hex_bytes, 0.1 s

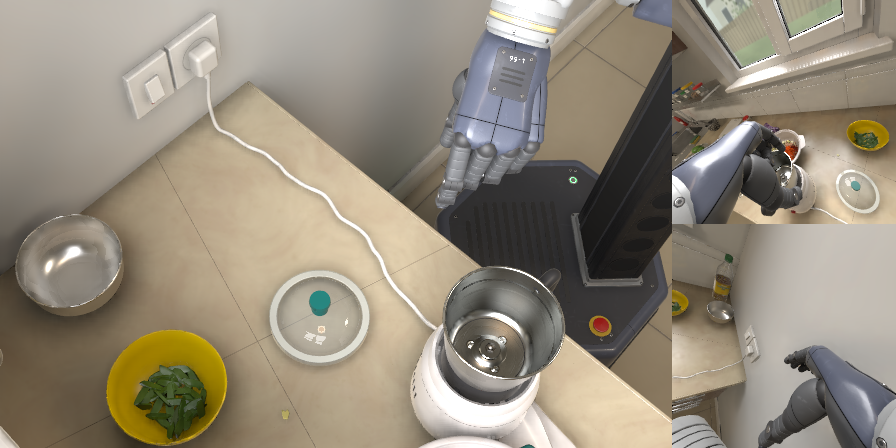R 41 648 834, 0 100 0, -100 0 -3, 96, tips 15 -12 123, 21 106 124, 4 106 125, -13 107 122, -28 104 102. L 120 689 445, -21 98 -5, 13 8 99, 37, tips 15 -11 125, 15 -82 125, 6 -43 74, -10 -40 66, -21 -39 59. Camera 1072, 2 87 49, 100 -2 0

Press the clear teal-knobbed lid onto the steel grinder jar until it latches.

80080080080080080000080080080080080080080080080080080080080080080083983E8BE848860760CC480A74A7E780D8A97E78008007E88007F47E87F57FF7E1
